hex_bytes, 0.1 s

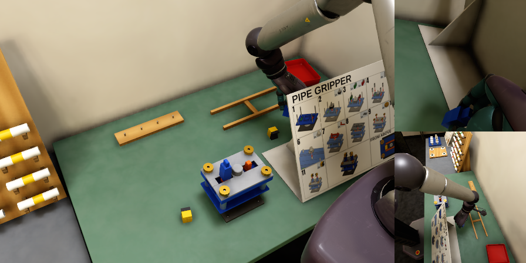R 274 710 756, -1 100 0, 92 1 -39, 7, tips 15 31 124, 15 61 125, 6 45 63, -10 43 56, -22 42 51. Camera 807, 0 73 68, 100 0 0

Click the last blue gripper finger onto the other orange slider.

7BC7557D67FE7FF6A2FFF800800800800800800800800800800800800800800800
